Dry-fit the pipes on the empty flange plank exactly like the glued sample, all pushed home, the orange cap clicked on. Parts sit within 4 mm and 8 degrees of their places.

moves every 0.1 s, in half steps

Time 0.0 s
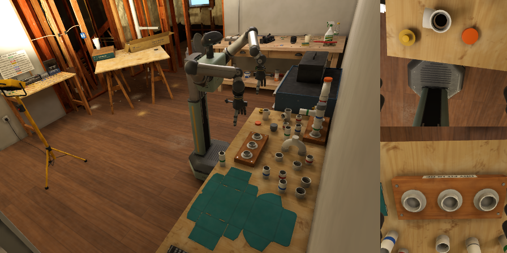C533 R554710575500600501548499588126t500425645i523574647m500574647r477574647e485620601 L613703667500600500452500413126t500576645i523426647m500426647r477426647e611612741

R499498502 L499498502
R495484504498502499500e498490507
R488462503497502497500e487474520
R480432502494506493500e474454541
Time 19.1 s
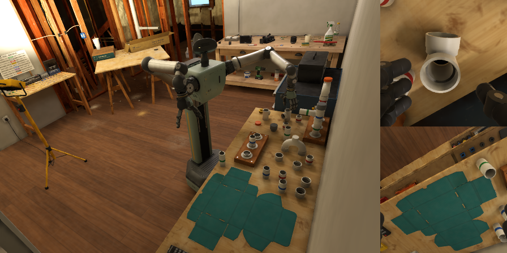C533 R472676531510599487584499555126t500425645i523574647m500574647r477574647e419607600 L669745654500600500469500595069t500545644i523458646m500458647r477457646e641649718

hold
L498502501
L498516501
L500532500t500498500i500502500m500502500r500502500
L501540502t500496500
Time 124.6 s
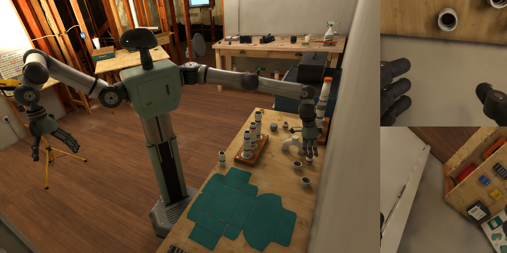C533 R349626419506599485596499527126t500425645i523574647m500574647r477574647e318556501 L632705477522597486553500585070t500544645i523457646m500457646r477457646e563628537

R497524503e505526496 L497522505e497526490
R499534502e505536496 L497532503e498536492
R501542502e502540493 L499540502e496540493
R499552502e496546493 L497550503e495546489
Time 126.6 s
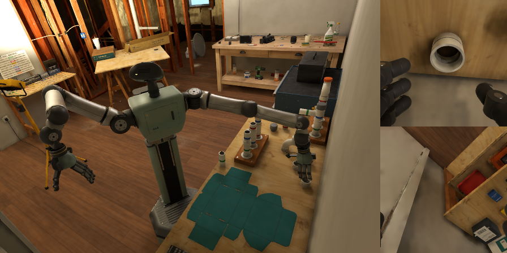C533 R349670419506599485596499527126t500425645i523574647m500574647r477574647e317598501 L632749477522597486553500585070t500544645i523457646m500457646r477457646e563670536

R499538502e503538495 L497536503e498540492
R499532502e505534496 L497530503e498536494
R499522502e510530497 L499522502e499530496
R499510502e510516497 L499510502e498516494
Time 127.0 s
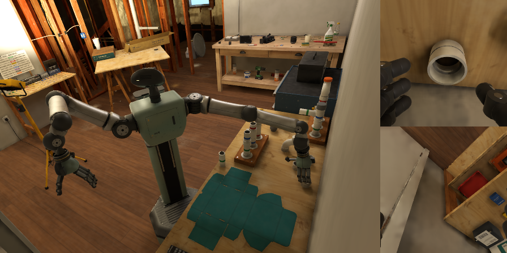C533 R349676419506599485596499527126t500425645i523574647m500574647r477574647e317606501 L633756477522597486553500585070t500544645i523457646m500457646r477457646e563678536

hold
hold
hold
hold
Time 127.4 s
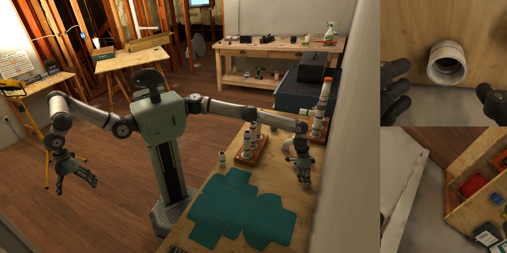C533 R349676419506599485596499527126t500425645i523574647m500574647r477574647e318607501 L633756477522597486553500585070t500544645i523457646m500457646r477457646e563678536

R498500501 L497502503
L500520506
L502542508t500498500i500502500m500502500r500502500
L502552506502498499500t500497500
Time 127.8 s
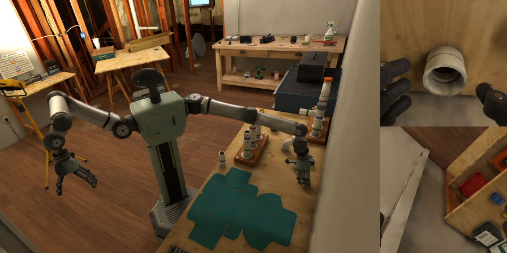C533 R349676419506599485596499527126t500425645i523574647m500574647r477574647e318607501 L633762478522597486553500585069t500544645i523458646m500458646r477458646e563680536

L501548504t500492500i500504500m500504500r500504500
L497526503500500500500t500497500
L497508505t500495500i500505500m500505500r500505500
Lt500494500i500508500m500508500r500508500
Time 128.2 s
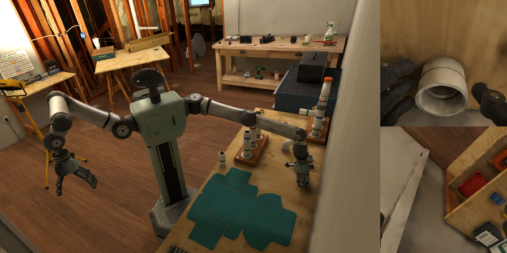C533 R349676419506599485596499527126t500425645i523574647m500574647r477574647e318607501 L633767478522597487552500585060t500539645i523462646m500462646r477462646e560683532

Lt500490500i500510500m500510500r500510500
Lt500488500i500512500m500512500r500512500
L496498501t500489500i500511500m500511500r500511500
Lt500492498i500503499m500504499r500503499
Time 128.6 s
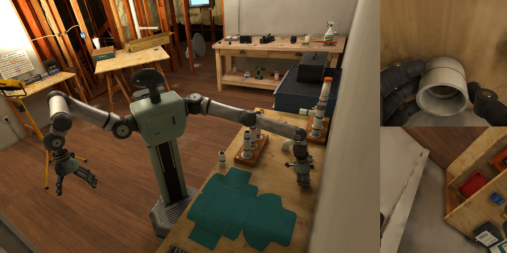C533 R349676419506599485596499527126t500425645i523574647m500574647r477574647e318607501 L633767478522597487552500585046t500532645i523474647m500468647r477474646e560683531

Lt500484495i500504498m500509497r500504498
Lt500476491i500507497m500515496r500507497
Lt500478492m500517496r500509498
Lt500477492i500510498m500521495r500512497
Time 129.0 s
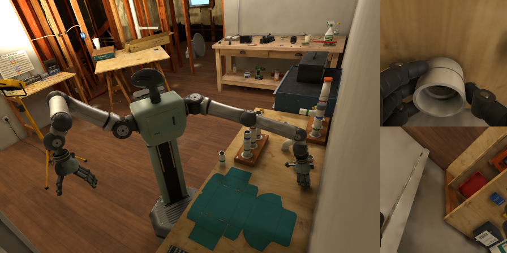C533 R349676419506599485596499527126t500425645i523574647m500574647r477574647e318607501 L633767478522597487552500585044t500528644i523476645m500467647r477474646e560683531

Lm500522495r500513497
hold
Li500508498r500512497
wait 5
L488472503
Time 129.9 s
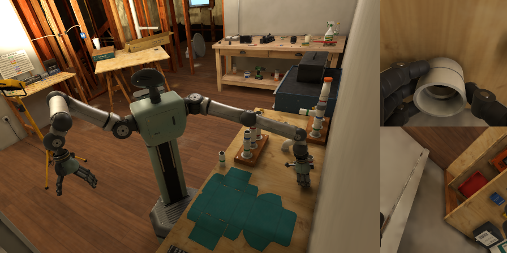C533 R349676419506599485596499527126t500425645i523574647m500574647r477574647e318607501 L633767478522597487552500585044t500528644i523477645m500467647r477474646e560683531

L474448503
L439436505504500505500
L405436502505500511500
L402446499507502510500e513470530
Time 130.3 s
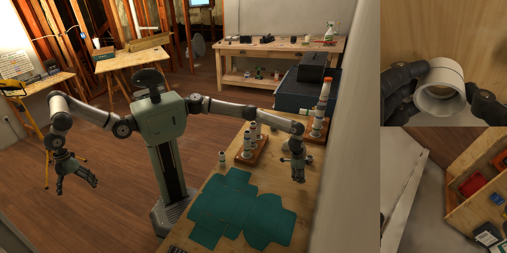C533 R349676419506599485596499527126t500425645i523574647m500574647r477574647e318607501 L622755478519598488552500585044t500528644i523477645m500467647r477474646e566681545

L410458499507502510500e511448516
L415464501507500510500e508436512
L402460501508500512500e507430509
L387452503508500514500e499424502
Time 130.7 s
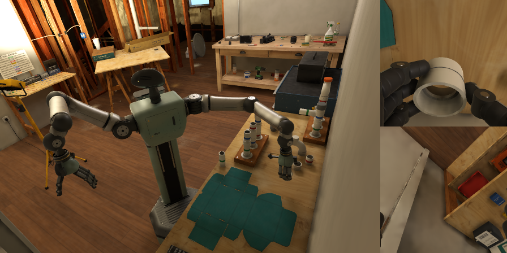C533 R349676419506599485596499527126t500425645i523574647m500574647r477574647e318607501 L601747478512599493553499585044t500528644i523477645m500467647r477474646e568669550

L376448502508500514500e495424495
L376450504508498514500e491432490
L401458501508500512500e488442487
L429470499507500509500e487452483
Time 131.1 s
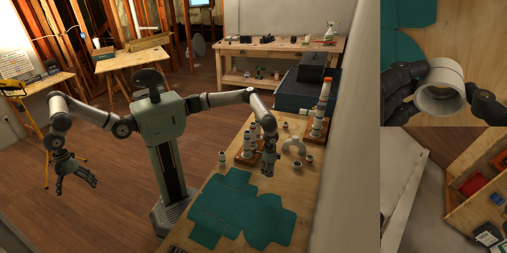C533 R348676419506599485596499527126t500425645i523574647m500574647r477574647e318607501 L576738479502600499553500585044t500528644i523477645m500467647r477474646e567654550

L462482498504500505500e490470488
L487492499e496490493
hold
hold
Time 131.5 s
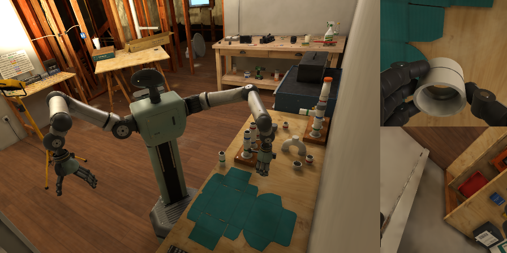C533 R349676419506599485596499527126t500425645i523574647m500574647r477574647e318607501 L571736478500600501553499585044t500528644i523477645m500467647r477474646e566650549

hold
hold
hold
L500498500
hold
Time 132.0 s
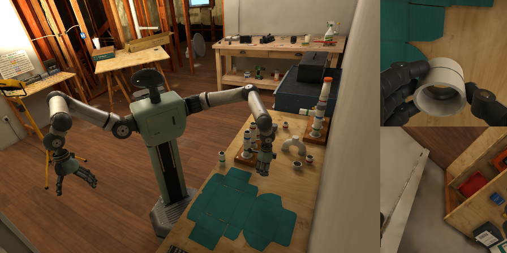C533 R349676419506599485596499527126t500425645i523574647m500574647r477574647e318607501 L572736478500600501553499585044t500528644i523477645m500467647r477474646e566650548

hold
hold
B498503500
B494509500
B488518500
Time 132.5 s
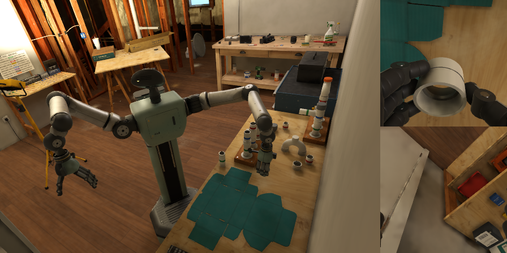C533 R349677420506599485596498527126t500425645i523574647m500574647r477574647e319607503 L572736479500600501553499585044t500528644i523477645m500467647r477474646e567650550

L504498507 B482526500
B477534500
B473539500
B470544500
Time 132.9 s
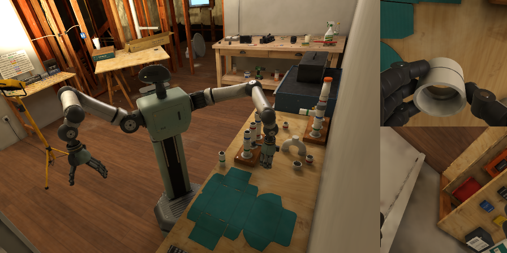C533 R357676432506599485596498527126t500425645i523574647m500574647r477574647e327607517 L580736491500600501553499585044t500528644i523477645m500467647r477474646e575650564

B466549500
B464554500
B462556501
B461557501
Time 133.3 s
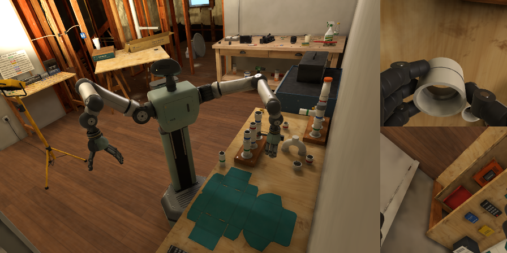C533 R373676457506599485596498527126t500425645i523574647m500574647r477574647e342607540 L596736516500600501553499585044t500528644i523477645m500467647r477474646e590650587

B461557500
Lm500522494r500511498 B462555500
B464553500
B466550500
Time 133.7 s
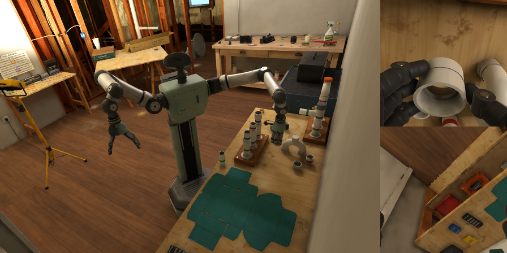C533 R387676480506599485596499528126t500425645i523574647m500574647r477574647e358607565 L610736539500600500553500585044t500528644i523477645m500467647r477474646e605650612

B468547500
B472541500
B477534500
B481528500
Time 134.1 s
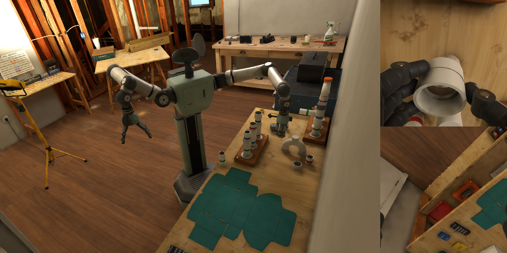C533 R401675502506599484596499528126t500425645i523574647m500574647r477574647e369607583 L624736561500600500553500585044t500528644i523477645m500467647r477474646e617650631

B486521501
B492512500
hold
hold
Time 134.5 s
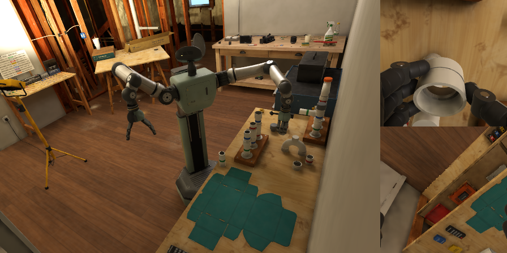C533 R405676508505599485596499528126t500425645i523574647m500574647r477574647e373607589 L627736567500600500553500585044t500528644i523477645m500467647r477474646e621650637

hold
hold
hold
hold
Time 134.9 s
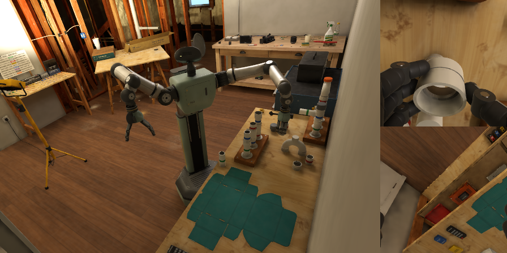C533 R404676507506599485596499528126t500425645i523574647m500574647r477574647e373607590 L627736566500600501553499585044t500528644i523477645m500467647r477474646e621650637

hold
hold
hold
hold
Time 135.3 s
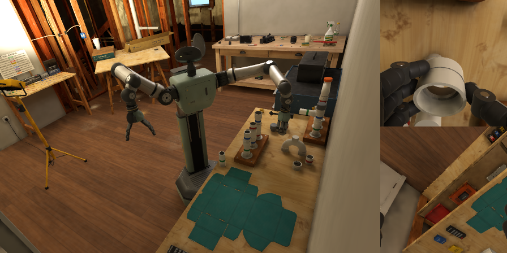C533 R404676507506599485596499528126t500425645i523574647m500574647r477574647e373607590 L627736566500600501553499585044t500528644i523477645m500467647r477474646e621650637

L480480504498500499500e497482503
L457460504496500495500e493460510
L429436506493500491500e483432513
L408422506493500491500e477422513
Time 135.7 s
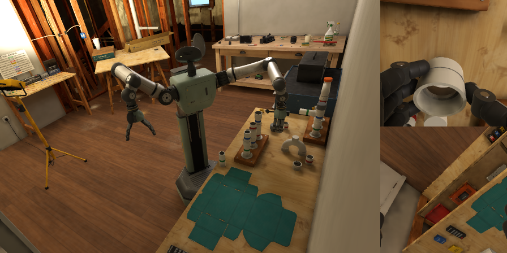C533 R404676507506599485596499528126t500425645i523574647m500574647r477574647e373607590 L619729567503600498553500585044t500528644i523477645m500467647r477474646e619642639

L397412504491500490500e469418509
L396412507491500490500t500478493i500507499e462418505
L398412506491500492500e452414501
L393414506491500492500e449418496
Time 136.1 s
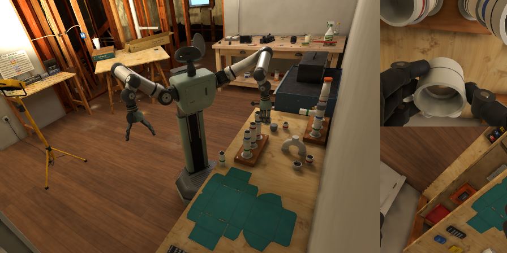C533 R404676507506599485596499528126t500425645i523574647m500574647r477574647e373607589 L596710567511599491553502585044t500528644i523477646m500467647r477474646e611624642

L391440506491500490500e453440482
L396470507493500490500e458458470
L435508504496500495500e477484469
L473536501
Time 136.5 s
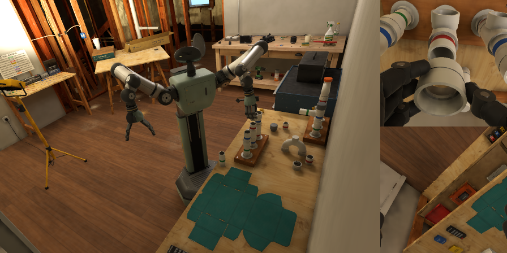C533 R403676507506599485596498528126t500425645i523574647m500574647r477574647e373607589 L576703568519597486553502585044t500529644i523477646m500467647r477474646e603614637

L496532501
hold
L501498504498500501500
hold
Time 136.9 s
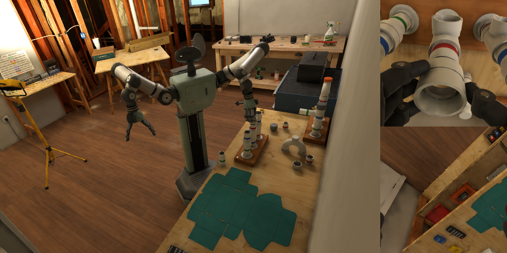C533 R404676507506599485596499528126t500425645i523574647m500574647r477574647e373607589 L576707568518597486553503585044t500529644i523477646m500467647r477475646e603616635

hold
L501500502
L502504501
L502508501
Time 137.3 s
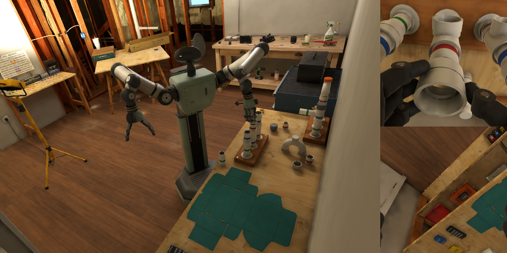C533 R404676507506599485596499528126t500425645i523574647m500574647r477574647e373607589 L576707567518597486553503585044t500529644i523477646m500467647r477475646e604616635

L501510504
L499510504
L499510504
L501512502
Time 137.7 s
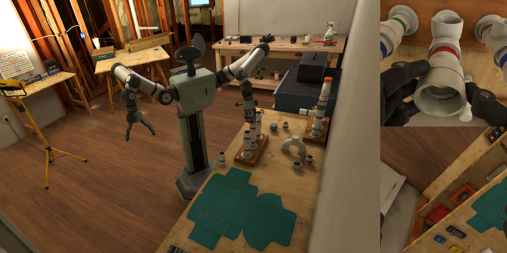C533 R404676507506599485596499528126t500425645i523574647m500574647r477574647e373607589 L576710568518597486553503585044t500529644i523477646m500467647r477475646e604617634

L501512502
L501510502
L501510504
L501510504
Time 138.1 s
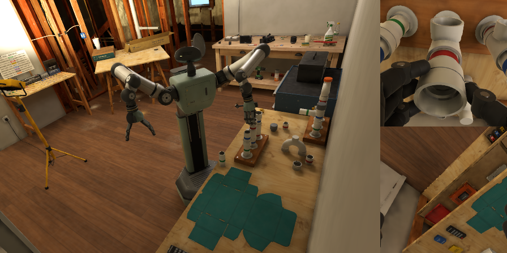C533 R404676507506599485596499528126t500425645i523574647m500574647r477574647e373607589 L576712567518597486553503585044t500529644i523477646m500467647r477475646e605618633

L501510504
L501510504
L501508502
hold
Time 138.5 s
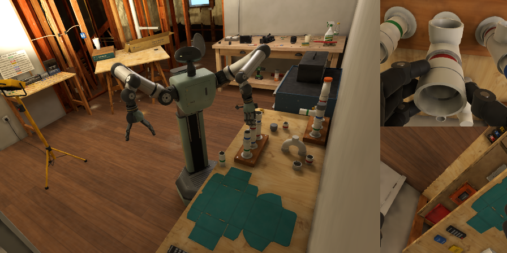C533 R404676507506599485596499528126t500425645i523574647m500574647r477574647e373607589 L576715568518597486553503585044t500529644i523477646m500467647r477475646e605620632

hold
Lt500482495i500505499m500518496r500508498
Lt500493499i500502500m500507499r500503500
Lt500501500i500499500m500499500r500499500
hold
Li500499500m500499500r500499500
Lt500500499i500499500m500499500r500499500
Lt500502500i500497500m500498500r500497500
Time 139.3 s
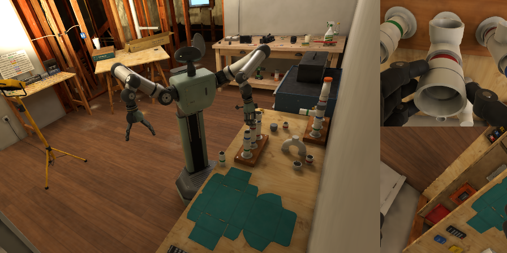C533 R404676507506599485596499528126t500425645i523574647m500574647r477574647e373607589 L576715568518597486553503585048t500531644i523476646m500465647r477473646e605620632

Lt500507500i500490500m500494500r500491500
Lt500509501i500486501m500494500r500490500
Lt500506501i500490501m500496500r500493500
Lm500499500
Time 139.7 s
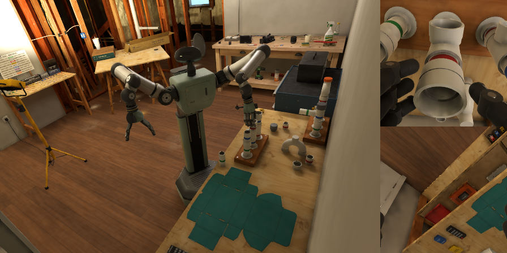C533 R404676507506599485596499528126t500425645i523574647m500574647r477574647e373607589 L576715568518597486553503585060t500538645i523464647m500460647r477464646e605620632

Li500499500m500502500
L501496502t500502500i500498500m500501500r500498500
L507480496t500505500i500495500m500497500r500495500
L520462484499500498500t500506500i500494500m500496500r500494500
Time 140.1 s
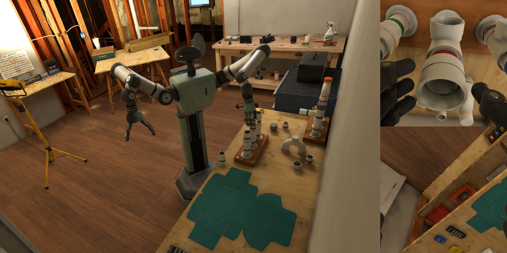C533 R404676507506599485596499528126t500425645i523574647m500574647r477574647e373607589 L576713567518597486553503585062t500540645i523462647m500460647r477462646e605619633

L548480457496500495500e491492490
L575512429493500490500e493508469
L591534412492500488500e494524452
L594540408494500485500e495530445
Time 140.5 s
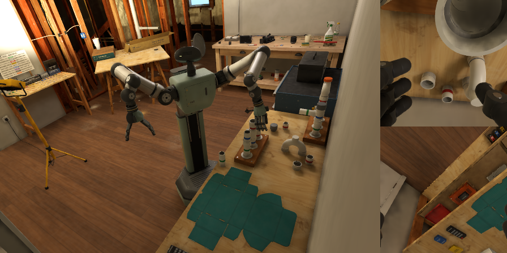C533 R404676507506599485596499528126t500425645i523574647m500574647r477574647e373607589 L593715551525595482553502585069t500544645i523458647m500457647r477458646e604620628

L595542410492500486500e496538443
L595544410492500486500e504556443
L594542413492500486500e507568444
L593546411492500486500e504578443
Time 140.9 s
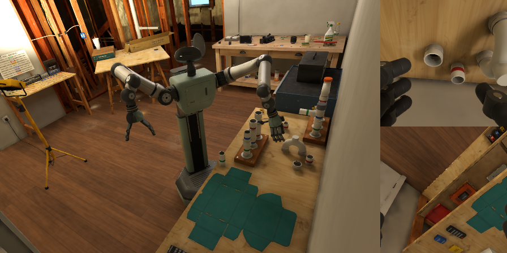C533 R404676507506599485596499528126t500425645i523574647m500574647r477574647e373607590 L612723533533592479553500585069t500544645i523458647m500457647r477458646e604631615

L588556415490500486500e502586443
L583572418489500484500e499596444
L565590438492500488500e496604451
L549608455e490600457
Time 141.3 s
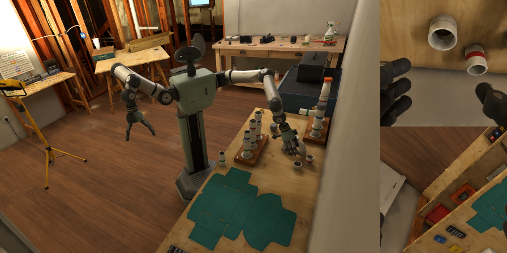C533 R404676507506599485596499528126t500425645i523574647m500574647r477574647e373607590 L629738516542587475552500585069t500544645i523458647m500457647r477458646e604651604

L527596478e486570466
L510572493
L500538500
L499512502
